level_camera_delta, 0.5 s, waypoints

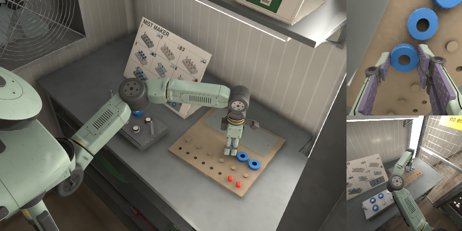R 220 1026 849, 0 100 0, -14 0 -99, 42. Camera 1074, 0 71 70, 100 0 0

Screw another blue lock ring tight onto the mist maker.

R436417521500460499494
